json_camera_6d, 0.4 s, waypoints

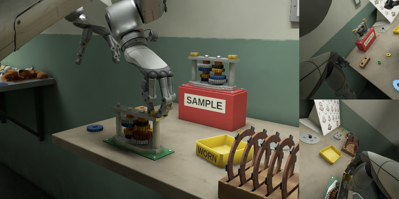R 16 22 762, 1 97 23, 59 18 -79, 24, tips 15 30 134, 25 70 136, 7 71 135, -11 43 71. L -164 -126 1058, 1 97 22, -92 10 -38, 104, tips 9 10 133, 25 -112 135, 6 -113 135, -11 -113 131. Camera 303, -1 -97 -23
{"right": {"position": [0.016, 0.022, 0.762], "rotation": [0.811, -0.140, 0.569, 0.586, 0.177, -0.791], "gripper": 0.024, "thumb": [0.015, 0.030, 0.134], "index": [0.025, 0.070, 0.136], "middle": [0.007, 0.071, 0.135], "ring": [-0.011, 0.043, 0.071]}, "left": {"position": [-0.164, -0.126, 1.058], "rotation": [0.393, 0.201, -0.897, -0.919, 0.098, -0.381], "gripper": 0.104, "thumb": [0.009, 0.010, 0.133], "index": [0.025, -0.112, 0.135], "middle": [0.006, -0.113, 0.135], "ring": [-0.011, -0.113, 0.131]}}

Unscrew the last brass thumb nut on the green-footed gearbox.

{"right": {"position": [0.016, 0.022, 0.762], "rotation": [0.811, -0.140, 0.569, 0.586, 0.178, -0.791], "gripper": 0.017, "thumb": [0.016, 0.037, 0.132], "index": [0.025, 0.062, 0.134], "middle": [0.007, 0.065, 0.134], "ring": [-0.011, 0.044, 0.071]}, "left": {"position": [-0.164, -0.126, 1.058], "rotation": [0.393, 0.202, -0.897, -0.919, 0.099, -0.380], "gripper": 0.104, "thumb": [0.009, 0.010, 0.133], "index": [0.025, -0.112, 0.135], "middle": [0.006, -0.113, 0.135], "ring": [-0.011, -0.113, 0.131]}}
